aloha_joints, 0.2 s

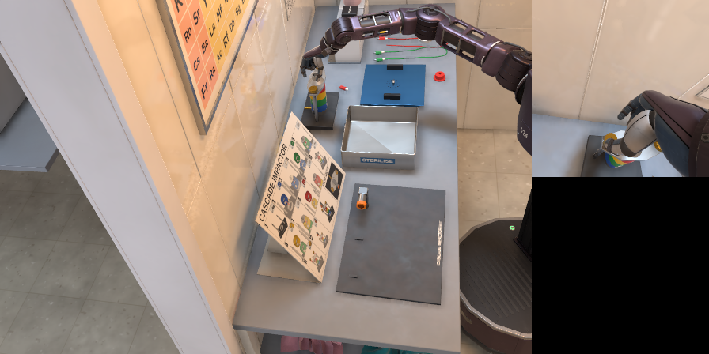R joints 112 72 -110 64 76 -59 55, 539 -567 969, 21 15 -96, 58 -82 0, 23, tips 13 15 104, 13 64 105, 6 37 62, -8 34 55, -18 33 50. Torso joints 572. Base. Camera 987 878 2142, -10 -68 -73, -94 31 -15
[1.961, 1.265, -1.926, 1.118, 1.328, -1.025, 0.966, 0.28, 0.013, 0.015, 0.104, 0.013, 0.064, 0.105, 0.006, 0.037, 0.062, -0.008, 0.034, 0.055, -0.018, 0.033, 0.050, 0.572, 0.000, 0.000, 0.000]

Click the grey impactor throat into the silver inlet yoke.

[2.010, 1.279, -1.980, 1.194, 1.245, -1.038, 1.227, 0.28, 0.013, 0.014, 0.104, 0.013, 0.064, 0.106, 0.006, 0.037, 0.062, -0.008, 0.034, 0.055, -0.018, 0.033, 0.050, 0.573, 0.000, 0.000, 0.000]
